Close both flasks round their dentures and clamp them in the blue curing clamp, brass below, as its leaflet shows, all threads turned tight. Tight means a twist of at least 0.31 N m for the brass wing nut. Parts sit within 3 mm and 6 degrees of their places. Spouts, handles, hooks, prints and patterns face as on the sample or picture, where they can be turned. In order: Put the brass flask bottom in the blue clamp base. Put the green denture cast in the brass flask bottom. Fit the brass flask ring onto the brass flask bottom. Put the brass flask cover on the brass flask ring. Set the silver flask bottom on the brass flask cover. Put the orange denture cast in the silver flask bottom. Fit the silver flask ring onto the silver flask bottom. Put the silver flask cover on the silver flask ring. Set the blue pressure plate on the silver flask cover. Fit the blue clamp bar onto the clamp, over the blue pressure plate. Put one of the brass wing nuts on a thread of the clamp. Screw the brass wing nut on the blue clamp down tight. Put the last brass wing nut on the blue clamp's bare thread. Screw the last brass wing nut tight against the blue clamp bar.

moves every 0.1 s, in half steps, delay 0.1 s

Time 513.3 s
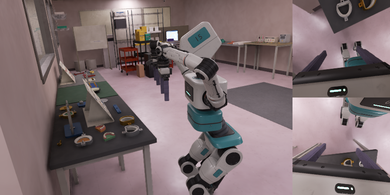C519 R512597624500600500509500400128e547547689 L520598544500600500492500600128e565549486

hold
R500496500 L500496500
R500486500e500486500 L500486500e500486500
R500472500e500470500 L500472500e500470500
R500462500e500460500 L500462500e500460500
R500454500e500458498 L500452500e500458502
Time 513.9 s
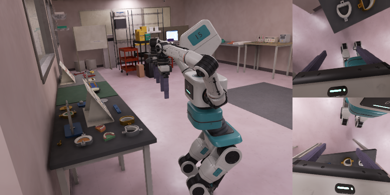C519 R512592624500600500509500400128e547544689 L520594544500600500492500600128e565546487

R500450500e500458498 L500450500e500458502
R500456500e500460498 L500456500e500460502
R500460500e500462500 L500462500e500462500
R500462500e500462500 L500462500e500462500
R500462500e500460500 L500462500e500462500
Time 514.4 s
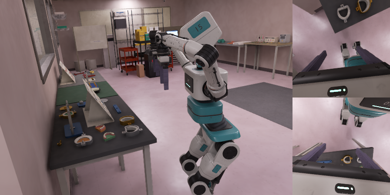C519 R512579624500600500509500400128e547533688 L520581544500600500492500600128e565534487

R500462500e500460500 L500462500e500460500
R500462500e500460500 L500462500e500460500
R500462500e500462500 L500462500e500460500
R500462500e500462500 L500462500e500462500
R500464500e500462500 L500462500e500462500
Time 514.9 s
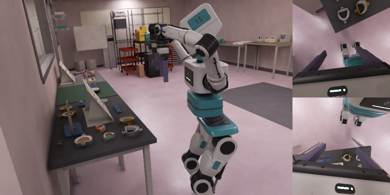C519 R512568624500600500509500400128e547522688 L520570544500600500492500600128e565523487

R500466500e500462502 L500466500e500462498
R500474500e498464504 L500474500e500464496
R500486500e498478504 L500486500e500478496
hold
hold
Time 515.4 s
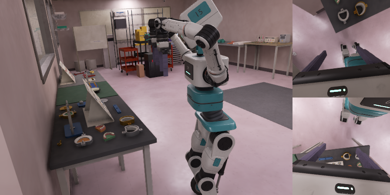C519 R512562624500600500509500400128e547512689 L520563544500600500492500600128e565514486

hold
hold
L505508488
L508518473
L512530455
L515540443
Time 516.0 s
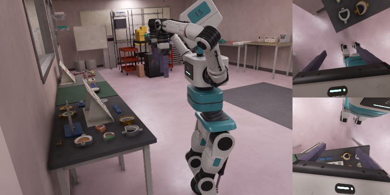C519 R512562624500600500509500400128e547512689 L521566540500600500492500600128e567518481

L519546434
L520548430e536548447
L521546434
L517540442
L512530457
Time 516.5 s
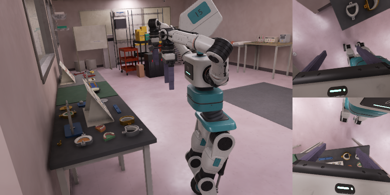C519 R512562624500600500509500400128e547513689 L526578524499600500492500600128e574529469

L508518471
L503508486
L502502496
hold
hold
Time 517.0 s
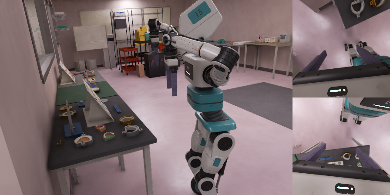C519 R512562624500600500509500400128e547513689 L528583517500600500492500600128e578535464

hold
B500500497
B501500491
B502500483
B502500476
L498500502 B502500471
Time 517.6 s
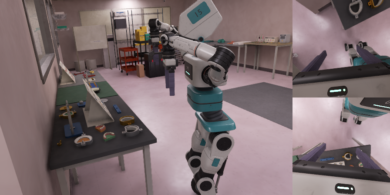C519 R513562628500600500505500400128e549512690 L525583519500600500495500600128e574535465

B503500465
B504500458
R500500502 B504500452
B505500448
B505499443
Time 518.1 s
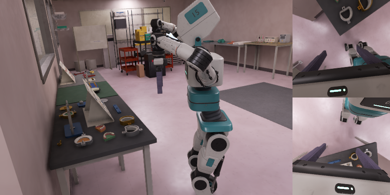C519 R518562641500600500489500401128e563513696 L512583532500600500511500599128e553535470

L498500501 B506499438
B506500433
B506500430
B506500427
B507499424
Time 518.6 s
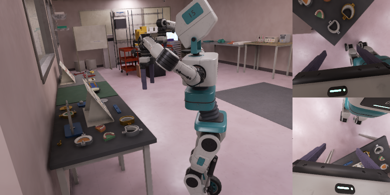C519 R530562660500600500464500407128e586513703 L496583557500600500536500593128e521535485

R501500502 B507499421
B507499419
B507500419
B507500418
L500500500 B507500418
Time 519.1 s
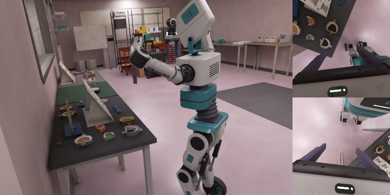C519 R550562679500600500437500422128e617513702 L487582591500600500563500578128e489535515

B507499418
B507499419
B507499421
B507500423
B507500426
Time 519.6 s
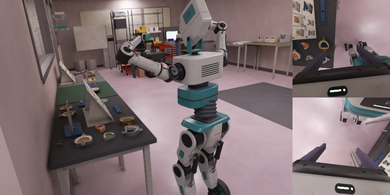C519 R576562691500600500416500446128e646513692 L488583627500600500584500554128e466535554

B506500429
B506499433
B506499436
B505500441
B505500446
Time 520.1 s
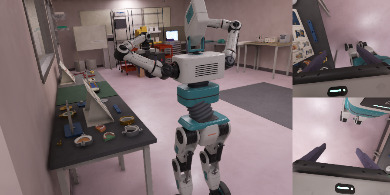C519 R599562694500600500405500470128e668513676 L497582655500600500595500530128e457535592

B504500451
R498500500 B504500456
L500500498 B503500463
B503500469
B502500475
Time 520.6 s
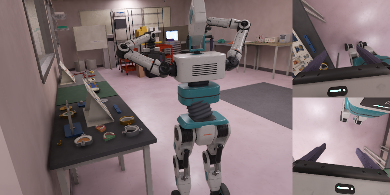C519 R614562692500600500401500486128e679513662 L507583672500600500599500513128e457535618

B502500481
B501500488
R498500500 L498500500
R498500500 B502500503
B507500510
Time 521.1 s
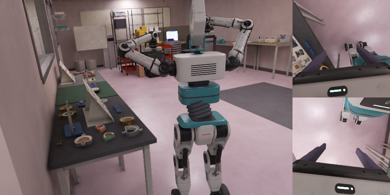C519 R618562692500600500400500491128e682513657 L511582676500600500600500508128e458535627

B514500518
B520500527
L498500500 B525501535
R498500502 B530501543
B536502550
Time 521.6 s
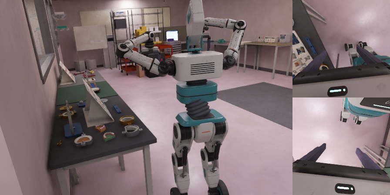C519 R608562704500600500402500482128e677513673 L502582678500600500598500518128e455535624

B540502556
B544502561
R498500500 B547503566
B550504571
L498502500 B553504575
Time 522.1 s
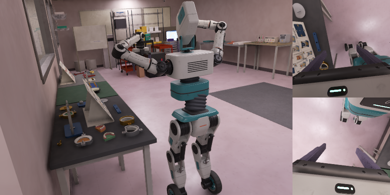C519 R579562730500600500409500459128e654512714 L483582680500600500591500541128e450536617

B555504577
B556504579
B557504580
B557504580
R498500499 B556504579
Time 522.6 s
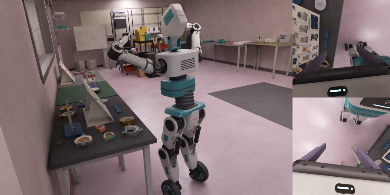C519 R534562753500600500425500433128e611512760 L457582675500600500575500566128e445536605

B555504577
B553504574
B550503571
B547503567
B544503562
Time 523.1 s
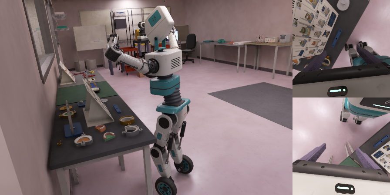C519 R486562760500600500448500415128e557512789 L435583664500600500552500585128e444536593

B540502556
B535501549
R503500501 B530501542
B525501535
L500500500 B519501527
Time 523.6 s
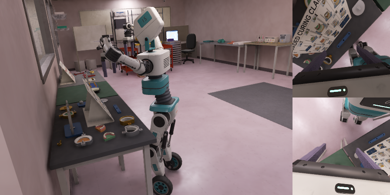C519 R454562757500600500465500406128e515512800 L423583653500600500535500594128e445536585

B513500519
B507500511
R505498502 B503500505
L501498502 B500500505
R500500500 B500500511
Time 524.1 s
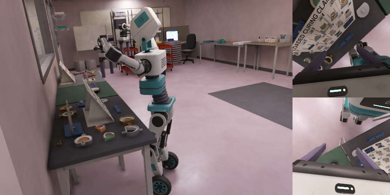C519 R446562755500600500471500404128e502513802 L420583650500600500530500596128e446536582

L500500500 B500500518
B500500526
R499500498 B500500533
L501500497 B500500539
B500500544
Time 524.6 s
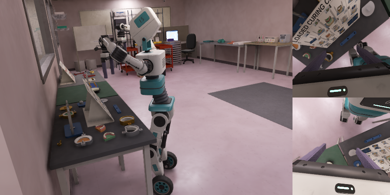C519 R440562748500600500480500402128e493513800 L425582641500600500520500598128e455535577

B500500550
B500500556
L502500499 B500500561
R500500498 B500500565
B500500569
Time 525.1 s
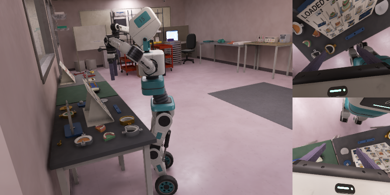C519 R430562731500600500501500400128e472513794 L438582623500600500499500600128e480536567

B500500572
B500500575
B500500578
B500500580
B500500581
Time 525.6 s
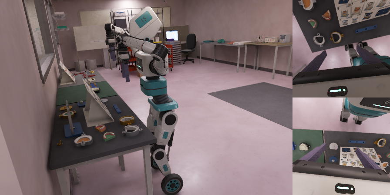C519 R423562705500600500530500405128e445512777 L461582603500600500470500596128e517536562

B500500582
B500500582
B500500582
B500500580
B500500578
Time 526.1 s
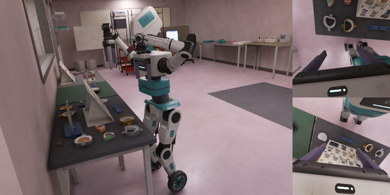C519 R424562675500600500558500419128e422512751 L492582591500600500442500581128e558536570

B500500576
B500500574
B500500571
B500500566
B500500562
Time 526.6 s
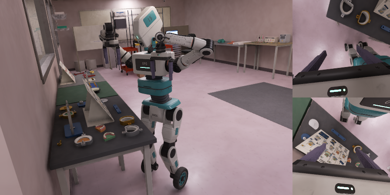C519 R433562650500600500579500439128e409512721 L522583589500600500421500561128e592536587

B500500557
B500500552
B500500546
B500500541
R498500501 B500500535
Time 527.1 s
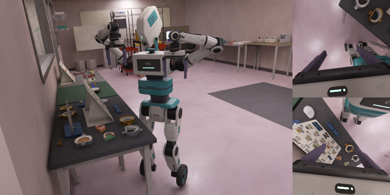C519 R443562634500600500590500456128e406512698 L544582592500600500410500544128e613536606

B500500528
L497500499 B500500521
B500500514
R498500501 B500500507
hold
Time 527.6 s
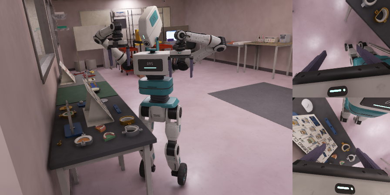C519 R448562628500600500593500464128e406513687 L552583595500600500407500536128e621535617

hold
hold
hold
B501500499
B507500493
B516500484
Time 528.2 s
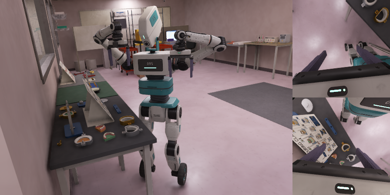C519 R448562628500600500593500464128e405513687 L552582595500600500407500536128e621535617

B518500481
B511500489
hold
hold
hold
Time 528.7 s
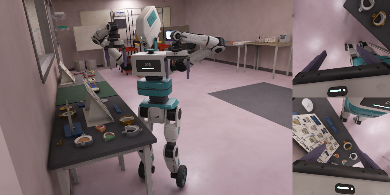C519 R443562625500600500592500460128e403513686 L545582588500600500408500540128e615535606

hold
hold
hold
hold
hold
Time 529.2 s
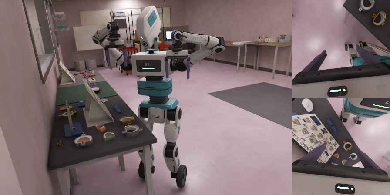C519 R443562626500600500592500460128e403513686 L546582588500600500408500540128e615535607

R492502498500502500500
R479506497500506500500
R460510493500512500500
R443516489500518500500
R424522485500526500500e477520513
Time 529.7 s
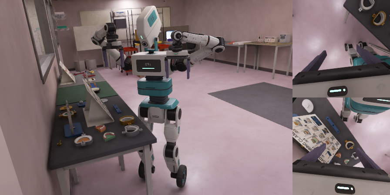C519 R437563624500600500589500454128e401514687 L546582588500600500408500540128e616535607

R409526485500532500500e477522515
R405526486500538500500e474524515
R403526487501540502500e476524511
R402526490499542503500e479522511
R402528492499544503500e480522513
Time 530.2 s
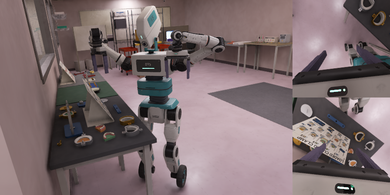C519 R411571620501600500568500427128e394521690 L545582588500600500408500540128e616535607

R402528497500546500500e482522512
R403526501500548500500e478530507
R403526506499550503500e474536507
R404528510499550503500e479530509
R404528515499550503500e486522512
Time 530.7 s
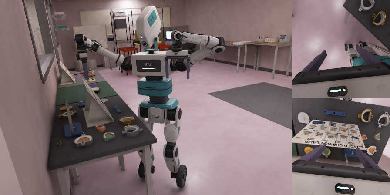C519 R384578621501600500528500404128e388529693 L545582588500600500408500540128e616535607

R406528521499552503500e483528511
R407528525500552500500e479534509
R406532528500550500500
R410534530499550503500
R414538532499550503500e486530507
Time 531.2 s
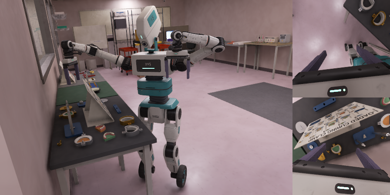C519 R358587627501600500478500402128e383537695 L545582588500600500408500540128e616535607

R416544533501548502500e487532502
R421552532501548502500e488530500
R430562529501546502500e488536503
R444574524498544501500e486538507
R459588517498542501500e486544512
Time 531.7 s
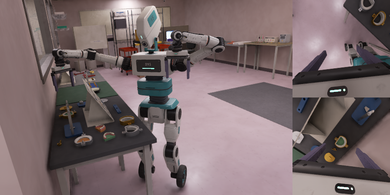C519 R336602636501600500437501423128e379546696 L545582588500600500408500540128e615535607

R475596509501538502500e488548510
R486600504501536502500
R494600502498532501500
R498598501498526501500
R498592501500518500500
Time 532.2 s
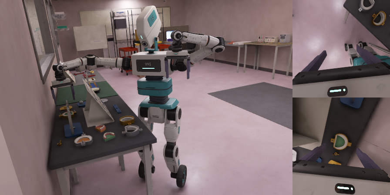C519 R331629638500600500414500449128e376557698 L545583588500600500408500540128e616535607

R500572500500508500500
R500548500498502501500
R500530500
R500518500
R502510499
